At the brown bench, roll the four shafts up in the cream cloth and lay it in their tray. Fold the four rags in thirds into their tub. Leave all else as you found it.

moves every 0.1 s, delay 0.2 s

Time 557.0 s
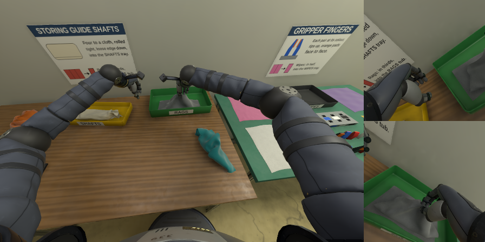C548 R495602393492599510489489599000t515545621i519557625m504556624r487552622l472554610e569554317 L439600391507599514504513401030t515476625i521431625m504430626r487430622l473428609e390573295 E500548

R501489491501500500500
R501490491501499500500
R501494495
hold
hold
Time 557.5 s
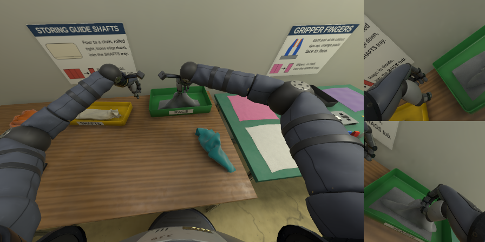C548 R496596389492599513488486598000t515545621i519557625m504556624r487552622l472554610e573551316 L439599391507599514504513401030t515476625i521431625m504430626r487430622l473428609e390573296 E500548

hold
hold
R500499499
hold
hold
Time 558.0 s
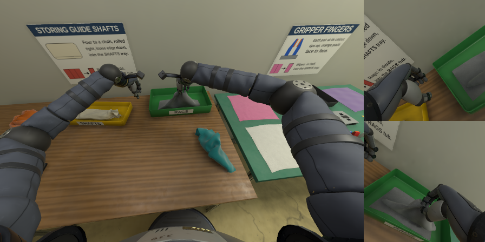C548 R496596389492599513488486598000t515545621i519557625m504556624r487552622l472554610e573551316 L439599391506599514504513401030t515476625i521431625m504430626r487430622l473428609e390573295 E500548

hold
hold
hold
hold
R500500500
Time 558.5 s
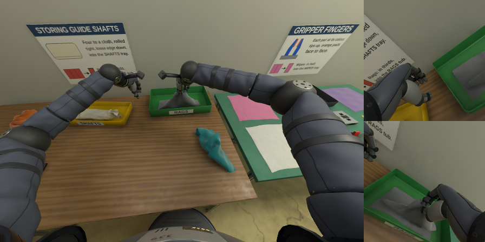C548 R496596388492599513488486598000t515545621i519557625m504556624r487552622l472554610e573551316 L439599391506599514504513401030t515476625i521431625m504430626r487430622l473428609e390573295 E500548

hold
hold
hold
hold
hold
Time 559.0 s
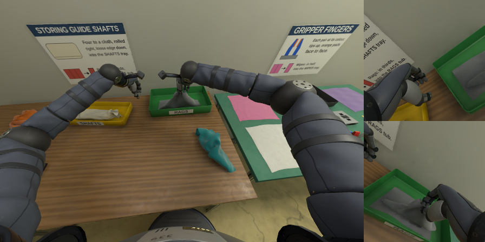C548 R496596389492599513488486598000t515545621i519557625m504556624r487552622l472554610e573551316 L439599391506599514504513401030t515476625i521431625m504430626r487430622l473428609e390573295 E500548

R500487499503497501500 L498494494501499496500t500501500i500498501m500499500r500499500l500499500
R500474498505495502500 L496489489502498492500t500502500m500498500r500498500l500498500
R501467497506493502500 L495487487503497491500i500498500
R501469497505493501500 L495487487502497491500t500502500i500498500m500498500r500498500l500498500
R501469498505493501500e511488496 L496487487502498490500
R501470499505493501500e510487496 L496487488502498490500t500502500i500498500m500498500r500498500l500498500
